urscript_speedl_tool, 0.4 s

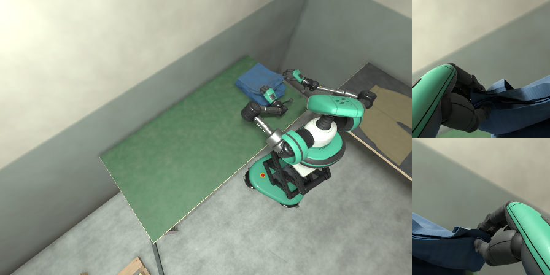R 555 1202 1058, -66 60 45, -40 -79 47, 0, tips 15 46 121, 21 61 127, 4 61 127, -12 51 122, -27 52 109. L 393 1208 935, -30 59 75, 39 79 -47, 5, tips 17 -40 122, 21 -59 125, 4 -60 125, -12 -65 121, -27 -57 110. Base. Camera 1366, -4 91 42, 100 4 0

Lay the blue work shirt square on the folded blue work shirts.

speedl(in_tool([-0.001, -0.049, 0.011, -0.02, -0.01, -0.02]), a=5) # right
rq_move(255) # right
set_thumb([0.000, 0.000, 0.000]) # right
set_index([0.000, 0.000, 0.000]) # right
set_middle([0.000, 0.000, 0.000]) # right
set_ring([0.000, 0.000, 0.000]) # right
set_little([0.000, 0.000, 0.000]) # right
speedl(in_tool([-0.001, 0.048, 0.011, 0.03, 0.01, 0.00]), a=5) # left
rq_move(255) # left
set_thumb([0.000, 0.000, 0.000]) # left
set_index([0.000, 0.000, 0.000]) # left
set_middle([0.000, 0.000, 0.000]) # left
set_ring([0.000, 0.000, 0.000]) # left
set_little([0.000, 0.000, 0.000]) # left
set_base([0.000, 0.000, 0.000])
